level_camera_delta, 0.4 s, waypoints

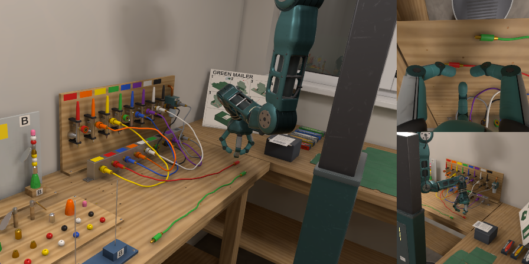R 193 508 1259, -1 100 -1, -89 -2 -45, 31, tips 0 -24 137, 21 12 136, -21 12 137. Base. Camera 1403, 3 32 95, 99 -10 0

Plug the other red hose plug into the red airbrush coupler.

R506503509501511499501t500499500i500500500m500500500 B500500500
